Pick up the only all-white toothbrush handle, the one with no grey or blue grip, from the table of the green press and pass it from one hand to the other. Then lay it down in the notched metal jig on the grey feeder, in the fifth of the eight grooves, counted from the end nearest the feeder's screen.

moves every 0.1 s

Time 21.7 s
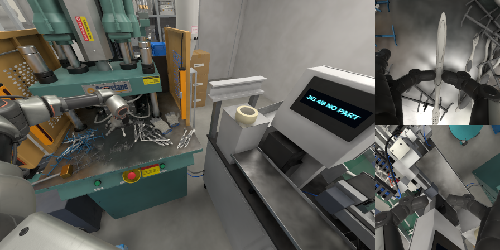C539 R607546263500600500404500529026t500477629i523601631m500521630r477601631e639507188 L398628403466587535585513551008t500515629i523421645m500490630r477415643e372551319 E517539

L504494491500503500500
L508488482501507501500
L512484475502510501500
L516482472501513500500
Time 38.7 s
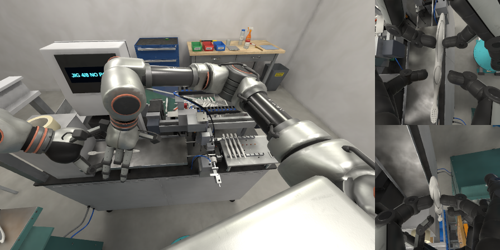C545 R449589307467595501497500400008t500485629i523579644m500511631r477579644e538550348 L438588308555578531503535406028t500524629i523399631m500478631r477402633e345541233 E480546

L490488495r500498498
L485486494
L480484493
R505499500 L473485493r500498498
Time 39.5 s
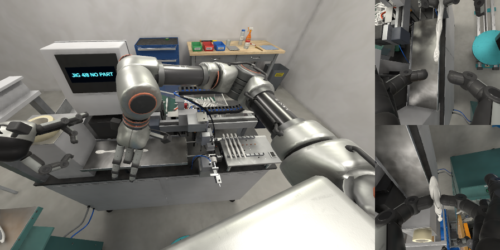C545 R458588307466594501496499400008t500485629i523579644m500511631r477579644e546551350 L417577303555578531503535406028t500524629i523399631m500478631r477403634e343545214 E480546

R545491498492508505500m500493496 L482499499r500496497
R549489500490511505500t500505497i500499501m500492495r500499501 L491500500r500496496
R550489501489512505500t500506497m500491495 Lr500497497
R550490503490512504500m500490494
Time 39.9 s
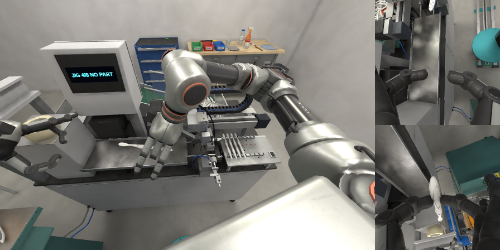C545 R475584307459591495483487402008t500485629i523579645m500511631r477579645e571555350 L411577302555578531503535406028t500524629i523399631m500478631r477399631e343546211 E480546

R550492504491511502500t500507496m500489494 L500500500
R550493505492510501500i500499500r500499500
R550495506492509500500
R550496507493509499500
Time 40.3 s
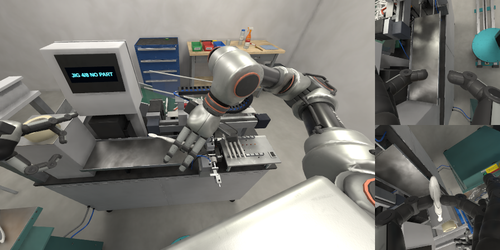C545 R497580308454588491469474409008t500485629i523578645m500511631r477578645e600558341 L411577302555578531503535406028t500524629i523399631m500478631r477398629e343545211 E480546

R550497508494509499500
R550498508494508499500
R550499508494508499500
R550500509494509499500
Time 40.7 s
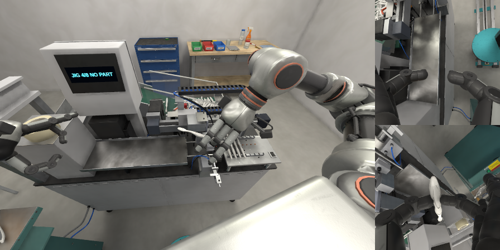C545 R519579312453588489457466416008t500485629i523577645m500511631r477577645e627557320 L411577302555578531503535406028t500524629i523399631m500478631r477398629e343545211 E480546

R550502509494509499500
R550504509494509498500
R550507509495509498500
R548510509495510499500e524477434
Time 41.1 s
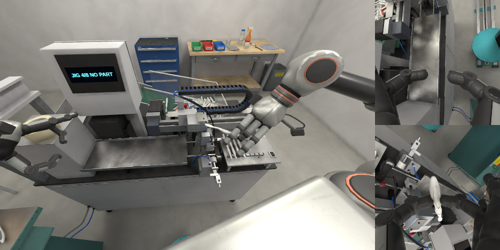C545 R544581316453587488444460427008t500485629i523577645m500511631r477577645e646548290 L411577303555578531503535406028t500524629i523399631m500478631r477398629e343546211 E480546

R547514509494512499500e516483441
R544521509494513499500
R540528509494514500500
R532536509495516500500
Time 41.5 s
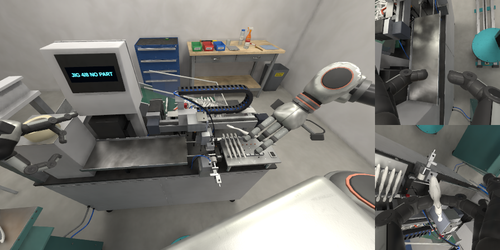C545 R561588320451586489433454441008t500485629i523577645m500511631r477577645e651540267 L411576303555578531503535406028t500524629i523399631m500478631r477398629e343545211 E480546

R522543507496517500500
R511547507497517501500
R504548509499516501500e501502500
R501548512501516500500e500506508 Le500496499
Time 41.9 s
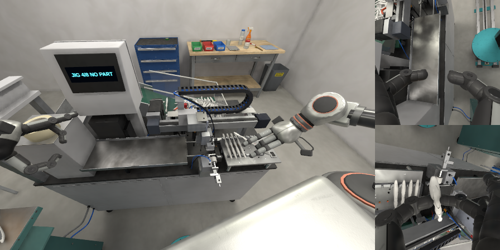C545 R570610324447585497421450465008t500485629i523577645m500511631r477577645e651538263 L411576303555578531503535406028t500524629i523399631m500478631r477398629e343545211 E480546

R499548514502516500500e500507514
R499546519504516499500e500508519
R501542524506516498500
R505538529507516496500
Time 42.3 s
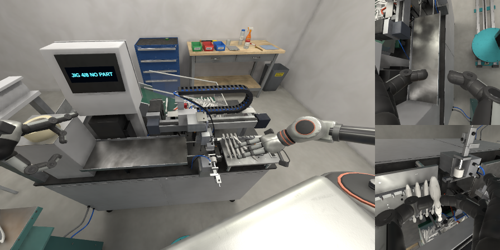C545 R570630332449585514414452483008t500485629i523577645m500511631r477577645e650542271 L411577303555578531503535406028t500524629i523399631m500478631r477398629e343544211 E480546

R509533534509515495500
R510524534509513495500
R511516531508510495500
R510510525507507496500
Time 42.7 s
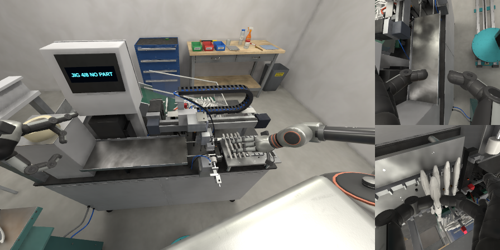C545 R576642346460586533409460494008t500485629i523577645m500511631r477577645e649546280 L411577302555578531503535406028t500524629i523399631m500478631r477398629e343544211 E480546

R508506518505505497500
R505502510503503498500
hold
hold
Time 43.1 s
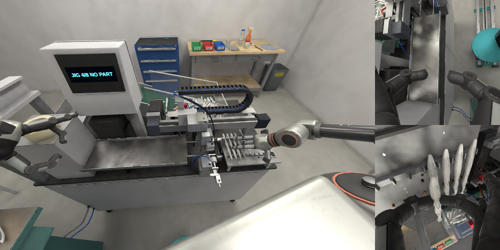C545 R578644351464585539407463497008t500485629i523577645m500510631r477577645e649547282 L411577303555578531503535406028t500524629i523399631m500478631r477398629e343544211 E480546

R499500501
hold
R501501500500500499500
R504505500501498499500
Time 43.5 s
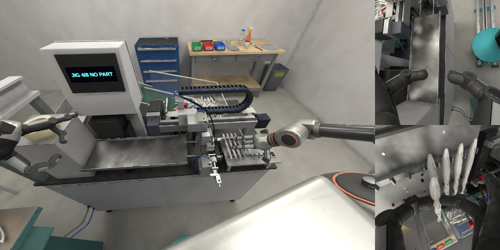C545 R578644351465585539407463497007t500485629i523577645m500510631r477577645e649547282 L411577303555578531503535406028t500524629i523399631m500478631r477398629e343544211 E480546

R506509500501497499500
R507513500501497499500
R507514500501497499500
R505513500501498499500
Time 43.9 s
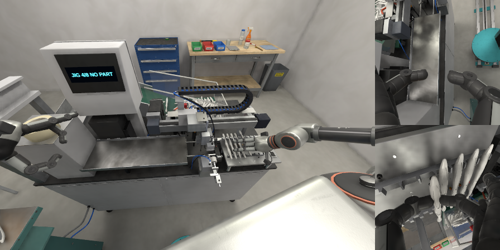C545 R581649352464585538407464492007t500485629i523577645m500510631r477577645e648548283 L411577303555578531503535406028t500524629i523399631m500478631r477398629e343544211 E480546

R502511500
R501510500
R501507500
R500505500
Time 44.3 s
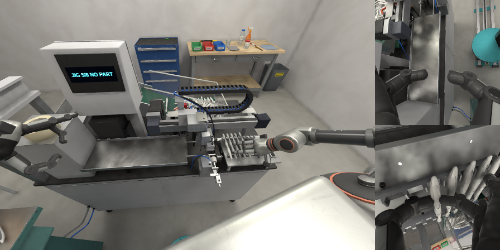C545 R582653352464585539407465491007t500486629i523577645m500510631r477577645e648550285 L411577303555578531503535406028t500524629i523399631m500478631r477398629e343544211 E480546

R500503500
hold
hold
Rt500504498m500493496
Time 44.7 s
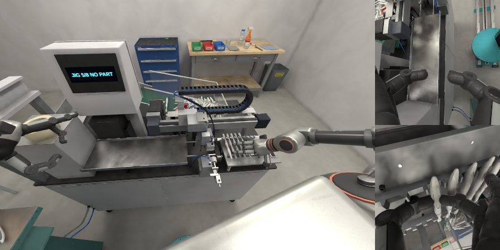C545 R582654352464585539407465491007t500486629i523579644m500510631r477577645e648550285 L411577303555578531503535406028t500524629i523399631m500478631r477398629e343544211 E480546

Rt500501499i500499500m500498499
Rt500499500i500500501m500501500
Rt500498500i500500501m500501500
Rt500498500i500499500m500502500
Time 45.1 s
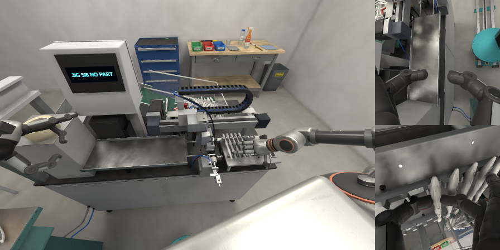C545 R582654352464585539407465491010t500484629i523581644m500512631r477577645e648550285 L411577303555578531503535406028t500524629i523399631m500478631r477398629e343544211 E480546

Rt500497500m500502500
Rt500496500m500504500
Rt500497500m500503500
Rt500499500
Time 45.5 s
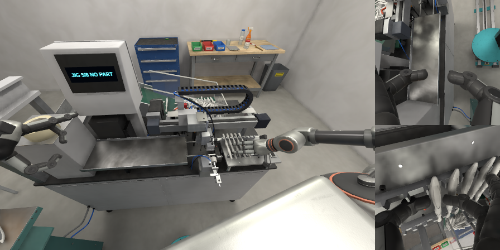C545 R582654352464585539407465491016t500481629i523580644m500515631r477577645e648550285 L411577303555578531503535406028t500524629i523399631m500478631r477398629e343544211 E480546

hold
hold
Ri500498501
R500499500
hold
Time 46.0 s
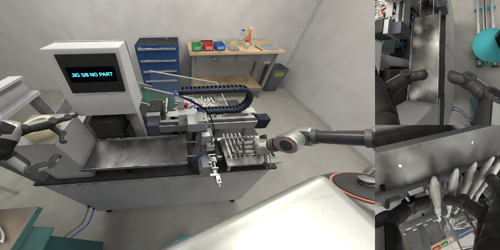C545 R582654352464585539407465491017t500481629i523579644m500515631r477577645e648550285 L411577303555578531503535406028t500524629i523399631m500478631r477398629e343544211 E480546

R501499500i500498501
R501498499i500499501
R501496499
R502494498i500506497m500501500r500506497
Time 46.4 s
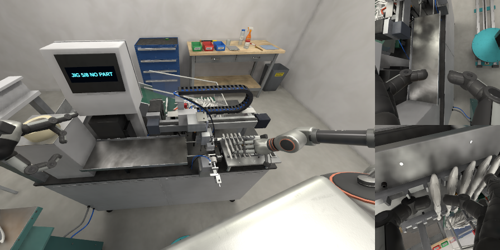C545 R582652351464585539407465491017t500481629i523578645m500515631r477578645e648549285 L411577303555578531503535406028t500524629i523399631m500478631r477398629e343544211 E480546

R504492496t500501500i500513493r500513493
R505490495i500514492r500514492
R505488493i500513491r500513492
R507485490i500511492r500511492e504491481
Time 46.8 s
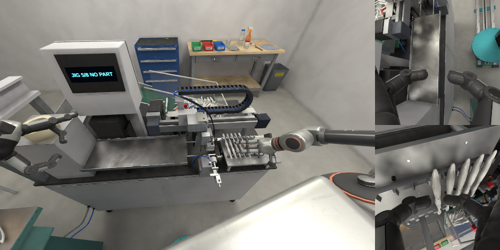C545 R584648348465585539407465491017t500482629i523594636m500516631r477593636e649546280 L411577303555578531503535406028t500524629i523399631m500478631r477398629e343544211 E480546

R509483487i500510493r500509493e504488477
R514479484i500507495r500507495
R517476482
R518476484r500503498
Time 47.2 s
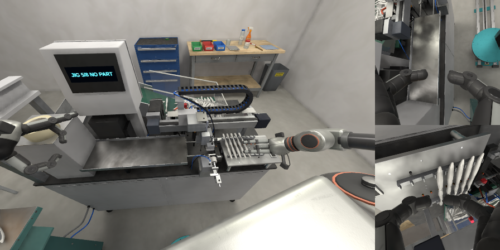C545 R590639342465585539407465491017t500482629i523602630m500516631r477602630e650538268 L411576303555578531503535406028t500524629i523399631m500478631r477398629e343544211 E480546

R518478487
R515483490
R511488494
R505495497
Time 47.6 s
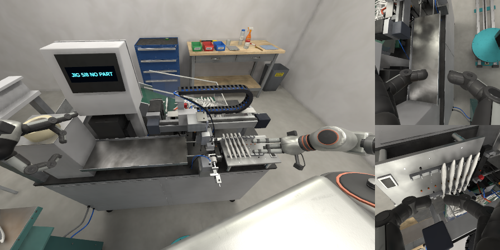C545 R597631338465585539407465491017t500482629i523602629m500516631r477603629e650534256 L411576303555578531503535406028t500524629i523399631m500478631r477398629e343544211 E480546

hold
hold
R500500500
hold
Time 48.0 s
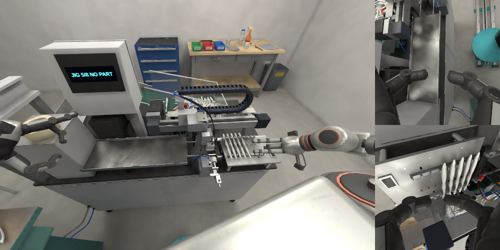C545 R597631338464585539407465491017t500482629i523602629m500516631r477603629e650534255 L411576302555578531503535406028t500524629i523399631m500478631r477398629e343544211 E480546

hold
hold
hold
hold
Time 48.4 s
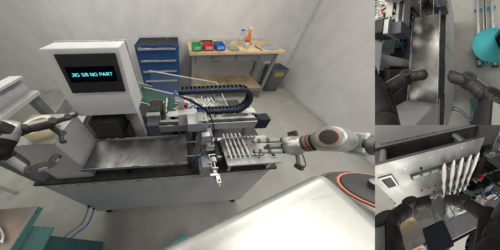C545 R597631338464585539407465491017t500482629i523602629m500516631r477603629e650534255 L411576303555578531503535406028t500524629i523399631m500478631r477398629e343544211 E480546

hold
hold
hold
hold
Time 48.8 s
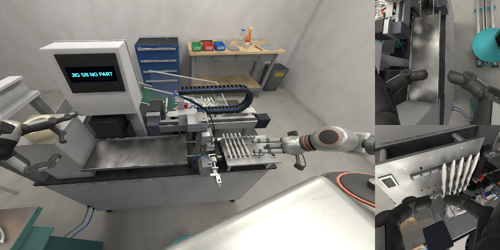C545 R597631338464585539407465491017t500482629i523602629m500516631r477603629e650534255 L411576303555578531503535406028t500524629i523399631m500478631r477398629e343544211 E480546

done
